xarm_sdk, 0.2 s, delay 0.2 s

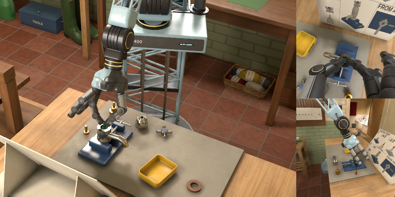R 690 -130 133, 41 -12 -90, -22 -98 3, 4, tips 0 -16 175, 30 106 170, 0 12 177, -30 104 173. Base. Camera 1825 45 1144, -78 -2 -63, -6 100 4
arm.set_servo_cartesian([690.3, -129.6, 132.9, 178.1, -25.5, -11.8])
arm.set_gripper_position(24)
arm.move_thumb(0.0, -15.9, 175.1)
arm.move_index(30.3, 106.5, 170.1)
arm.move_middle(0.0, 11.6, 177.5)
arm.move_ring(-30.3, 103.7, 173.0)
base.move(0.0, 0.0, 0.0)

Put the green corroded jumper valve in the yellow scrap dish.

arm.set_servo_cartesian([696.6, -118.5, 163.0, 177.2, -25.4, -7.8])
arm.set_gripper_position(0)
arm.move_thumb(0.0, -4.2, 170.2)
arm.move_index(30.3, 96.5, 175.3)
arm.move_middle(0.0, -7.4, 168.5)
arm.move_ring(-30.3, 108.5, 169.6)
base.move(-0.2, 0.0, 0.0)
